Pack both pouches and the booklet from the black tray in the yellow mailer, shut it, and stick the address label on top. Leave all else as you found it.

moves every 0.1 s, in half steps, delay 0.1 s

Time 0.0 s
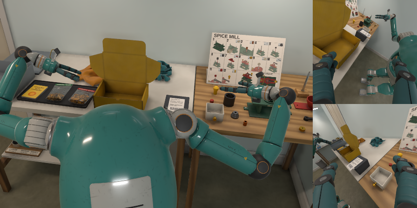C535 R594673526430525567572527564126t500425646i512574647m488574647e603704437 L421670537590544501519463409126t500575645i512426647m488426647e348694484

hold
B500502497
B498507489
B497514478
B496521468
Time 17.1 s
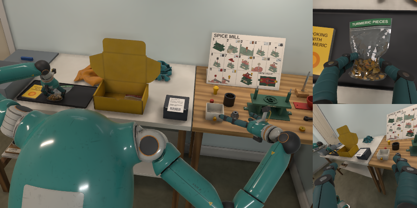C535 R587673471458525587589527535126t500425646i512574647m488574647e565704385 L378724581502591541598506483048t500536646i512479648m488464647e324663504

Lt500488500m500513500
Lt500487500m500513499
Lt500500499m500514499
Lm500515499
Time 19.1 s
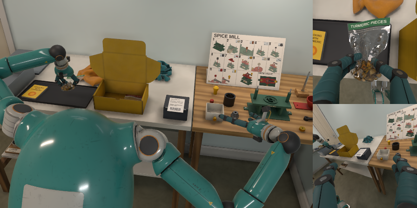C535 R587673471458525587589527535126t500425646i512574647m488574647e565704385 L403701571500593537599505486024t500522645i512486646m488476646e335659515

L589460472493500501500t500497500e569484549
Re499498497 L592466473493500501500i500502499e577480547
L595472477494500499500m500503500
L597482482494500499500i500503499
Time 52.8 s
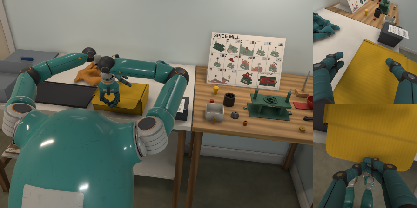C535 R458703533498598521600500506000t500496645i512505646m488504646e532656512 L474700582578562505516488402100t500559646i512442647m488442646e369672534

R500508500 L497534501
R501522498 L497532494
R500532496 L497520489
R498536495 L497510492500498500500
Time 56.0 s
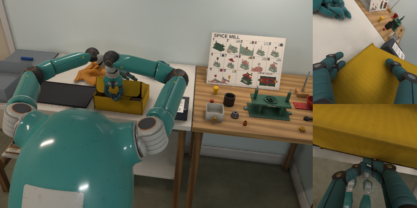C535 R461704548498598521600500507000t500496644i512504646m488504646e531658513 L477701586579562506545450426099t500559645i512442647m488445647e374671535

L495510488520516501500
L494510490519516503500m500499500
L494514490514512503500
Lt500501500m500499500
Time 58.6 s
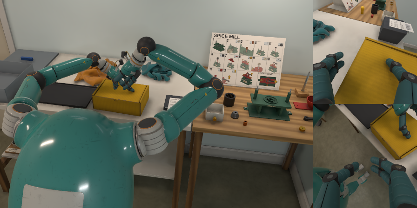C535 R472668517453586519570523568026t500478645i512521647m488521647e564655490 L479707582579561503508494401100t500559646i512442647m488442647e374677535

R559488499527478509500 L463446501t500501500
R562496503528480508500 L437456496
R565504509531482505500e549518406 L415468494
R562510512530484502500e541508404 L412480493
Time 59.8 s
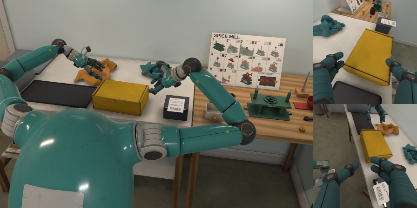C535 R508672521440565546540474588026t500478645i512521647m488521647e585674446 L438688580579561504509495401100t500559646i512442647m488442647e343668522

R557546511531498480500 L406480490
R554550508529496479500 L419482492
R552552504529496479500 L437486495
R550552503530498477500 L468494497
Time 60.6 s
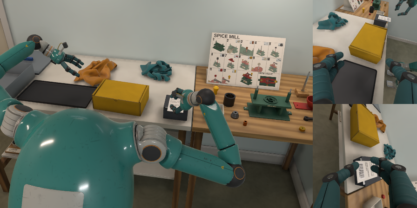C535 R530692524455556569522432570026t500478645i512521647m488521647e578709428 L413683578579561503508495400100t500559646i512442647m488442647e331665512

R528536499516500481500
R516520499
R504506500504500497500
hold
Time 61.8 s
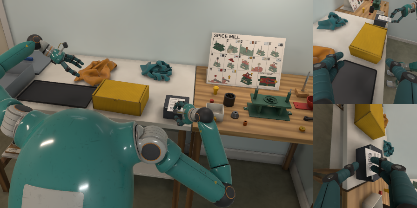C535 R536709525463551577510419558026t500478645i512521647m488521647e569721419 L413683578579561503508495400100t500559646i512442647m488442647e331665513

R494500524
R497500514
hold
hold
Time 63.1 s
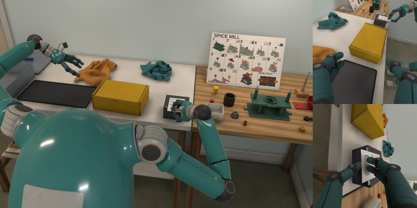C535 R534709531463551577510419558009t500486645i512512647m488511647e570721424 L413683578579561503508495400100t500559646i512442647m488442647e331665513

Rt500499500i500495500
Rt500501500i500499500m500498499
Rt500504498i500498498m500495498
Rt500505498
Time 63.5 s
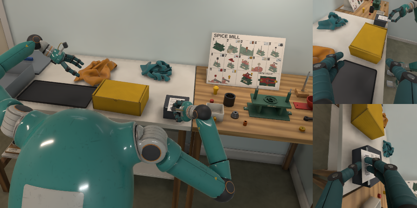C535 R534709531463551578510419558006t500486646i512507647m488511647e570721424 L413683578579561503508495400100t500559646i512442647m488442647e331665513

R499500502m500494499
R499500502t500503499m500494498
R499498502
R501498503
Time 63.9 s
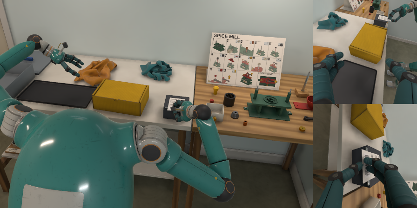C535 R534709531463551578510419558002t500488645i512505645m488511647e570721424 L413683578579561503508495400100t500559646i512442647m488442647e331665513

R501498503
R501498503
R501496503
hold
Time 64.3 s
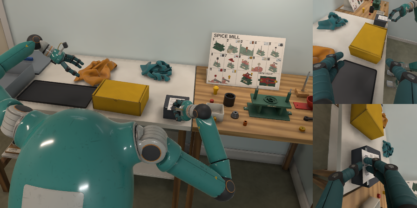C535 R534709531463551577510419558001t500489644i512505645m488510646e571721425 L413683578579561503508495400100t500559646i512442647m488442647e331665513

hold
hold
hold
R501490503
R500478504
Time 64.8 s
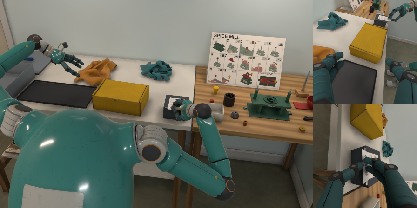C535 R534708531463551577510419558001t500489644i512505645m488509646e571720425 L413683578579561503508495400100t500559646i512442647m488442647e331665513

R502464505
R502454505i500500501m500499500
R501440507i500501501
R500430509500498500500
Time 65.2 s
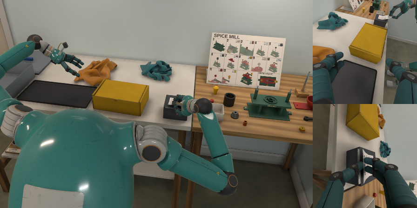C535 R535701532463551577510419558000t500490644i512506645m488506645e574716429 L413683578579561503508495400100t500559646i512442647m488442647e331665513

R502434510e522458541
R502446510e514466534 Le500492500
R500468504i500499500
hold
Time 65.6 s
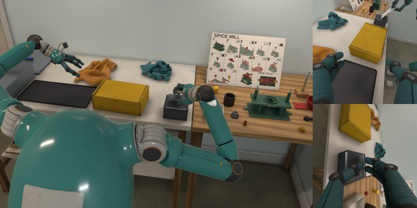C535 R535688534462551577509419558000t500490644i512506646m488506645e578708437 L413683578579561503508494400100t500559646i512442647m488442647e331664512

hold
hold
hold
hold
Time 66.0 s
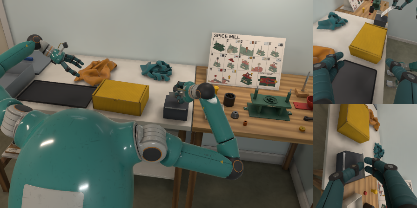C535 R535686534462551577510419558000t500490644i512506646m488506646e579707438 L413683578579561503508494400100t500559646i512442647m488442647e331664512

R472494515
R442488529
R418482541500502500500
R407480544499502502500e499452589
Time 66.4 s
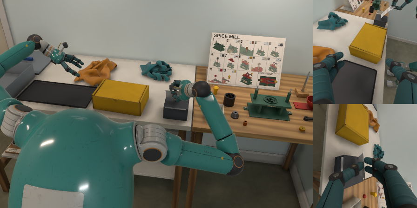C535 R529685537462551577510419558000t500490644i512506646m488506646e580703443 L413683578579561503508495400100t500559646i512442647m488442647e331664512

R400480545e487456604
R397482546e471466613
R397484546500502500500e457478618
R397488546e441490618
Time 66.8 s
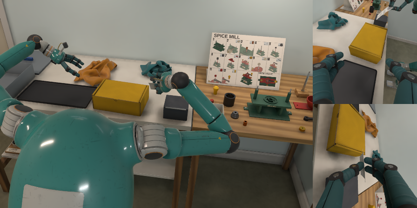C535 R509681547463552577511420559000t500490644i512506646m488506646e578694464 L413683578579561503508495400100t500559646i512442647m488442647e331664512

R396490545500502500500t500501500m500499500e428494614
R396492545502504501500e419496604
R397494543502504501500e414496593
R399500543500504500500t500502499i500498499e412496583
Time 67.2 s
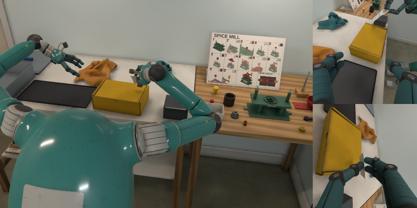C535 R487679558465552578512420558000t500490644i512506646m488506646e563692488 L413683578579561503508495400100t500559646i512442647m488442647e331664512

R410512539501504498500e420502564
R424530530t500502500i500499500
R456550511502502501500t500501500
R483566494
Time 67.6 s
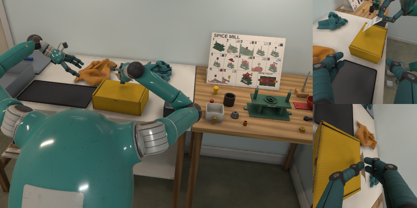C535 R468682566468552579513420558000t500491644i512506646m488506646e546693502 L413683578579561503508494400100t500559646i512442647m488442647e331664512

R497566480m500498500
R496558478i500498499
R495550479
R497542485497500501500e499530484
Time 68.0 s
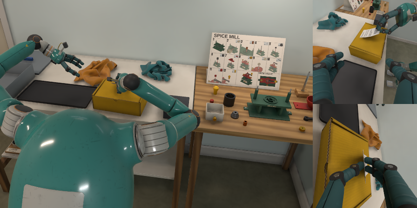C535 R465694564468551580514419557000t500491645i512506646m488506646e547701499 L413683578579561503508495400100t500559646i512442647m488442647e331664512

R498524495486502497500t500501500i500499500m500500499
R500506504474504493500t500499500i500501500m500501500
R499494511468506492500t500498500i500503500m500503500
R499496511466506492500t500499500i500501500m500501500
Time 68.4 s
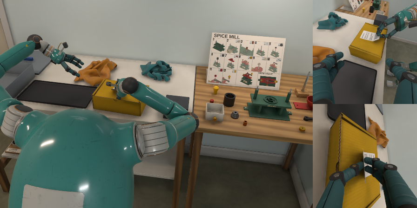C535 R465701562470559575514425564000t500490645i512506646m488506646e545702500 L413683578579561503508495400100t500559646i512442647m488442647e331664512

R499498511466506492500t500498500i500502500m500502500
R499498511466506492500t500496500i500504500m500504500
R498498508466506492500t500491500i500509500m500509500
R498500508466506492500t500493500i500506500m500506500
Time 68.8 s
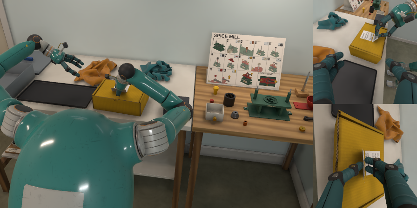C535 R465701564477577559513442581003t500488645i512508646m488508646e538694507 L413683578579561503508495400100t500559646i512442647m488442647e331664512

R498502508466506492500t500489501i500509501m500508501e472448524
R498502508466508492500t500490501m500506501e478440520
R501502507468508492500t500489500i500507500m500507500e477444518
R499506506468506492500t500491500i500506500m500506500e474450516
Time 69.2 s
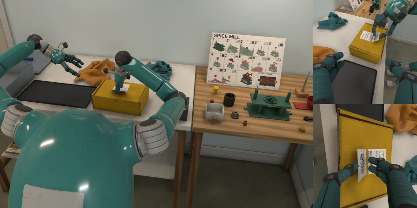C535 R464701565485591538515464592023t500477645i512517647m488517647e531683512 L413683578579561503508495400100t500559646i512442647m488442647e331664512

R499506506468506492500t500493500i500505500m500505500e469450516
R499504506469506491500t500493500i500505500m500506500e463450515
R501506507469506491500t500496500m500504500e463456510
R501506507468506492500t500495500i500505500m500505500e453460512
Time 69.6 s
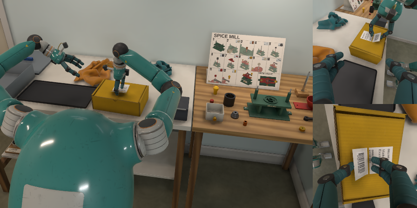C535 R465703566491598516518486597038t500468645i512523647m488523647e525673515 L413683578579561503508494400100t500559646i512442647m488442647e331664512

R500508504466506492500t500498500e448462509
R500510504470506493500e449468507
R501510503482504495500t500501500e470482502
R500514500t500497500i500499500m500499500e494494499
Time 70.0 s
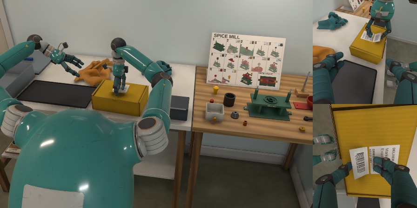C535 R465704566496600494522506597046t500464645i512527647m488527646e514664517 L413683578579561503508494400100t500559646i512442647m488442647e331664512

R500514496t500499500i500500501m500501500e508500497
R501514494500502500500t500501500i500504501m500504501e512500499
R500514491i500506501m500507501e512498499
R500514491501500498500t500499500i500509501m500509501e509498500
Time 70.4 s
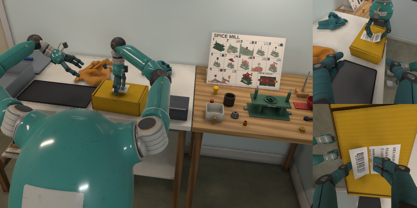C535 R465704566497600490523510597046t500464645i512527646m488527646e514662517 L413683578579561503508495400100t500559646i512442647m488442647e331664512

R500514491t500498500i500509501m500510501e510502498
R499514493i500510501m500510501
R499514493t500496501i500511501m500512501
R501514494500500500500i500511501m500512501
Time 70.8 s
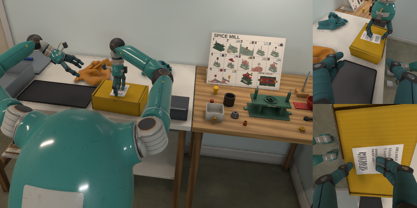C535 R464704564498600492523508597054t500463645i512534646m488534646e516660517 L413683578579561503508495400100t500559646i512442647m488442647e331664512

Rt500497500i500510501m500511501
Ri500509501
Ri500508501m500509501
hold
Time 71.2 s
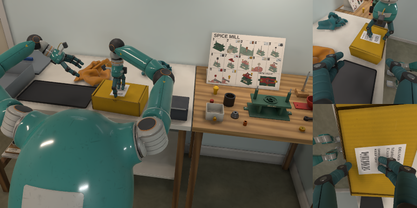C535 R464704563498600493523507597062t500460646i512539646m488539646e517661517 L413683578579561503508495400100t500559646i512442647m488442647e331664512

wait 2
R501496503e496486500
R499478502497504501500t500504500i500500501m500500501e494472499
R499476506498514499500t500512500i500489500m500489500e493472496
R501488512501526498500t500512500i500489500m500489500e491488500
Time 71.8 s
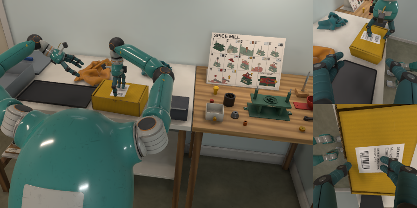C535 R464701564498600493524508597067t500460645i512544647m488544647e517657516 L413683578579561503508495400100t500559646i512442647m488442647e331664512

R502496519503532499500t500512500i500488500m500488500
R502502521503534499500t500512500i500488500m500487500
R502502521504536497500t500505500i500487500m500487500
R501502521502536496500t500505500i500492500m500492500
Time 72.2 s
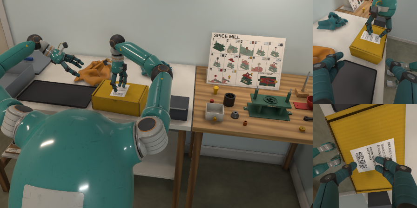C535 R464700567497600494545507589039t500474646i512530647m488530647e515656516 L413683578579561503508495400100t500559646i512442647m488442647e331664512

R502502521502536496500t500503500i500494500m500494500
R502504521504536497500t500504499i500498499m500497499
R503504520503536499500t500507498i500495498m500495498
R503502520503534499500t500501500i500498500m500498500
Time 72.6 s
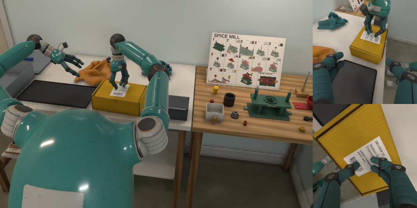C535 R465700572498600496567504574024t500480645i512521647m488521647e511655517 L413683578579561503508495400100t500559646i512442647m488442647e331664512

R501502521504534497500t500499500
R501502521504536497500t500497501
R502502521504536497500
R502502521504534497500
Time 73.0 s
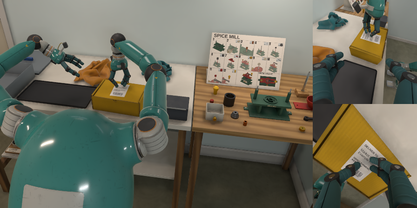C535 R465701576499600498584502554021t500481645i512519647m488519647e508655517 L413683578579561503508495400100t500559646i512442647m488442647e331664512

R501508516503528499500
R501514512501520498500
R502524505501510498500
R500526500500504500500
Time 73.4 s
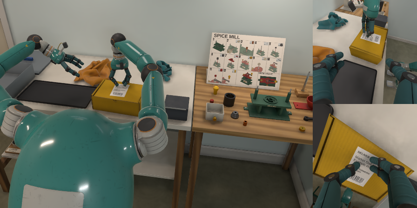C535 R466703580500600500594500535022t500480645i512519647m488519647e504656517 L413683578579561503508495400100t500559646i512442647m488442647e331664512

R499504493
R496490482m500501500
R494488463
R492496451
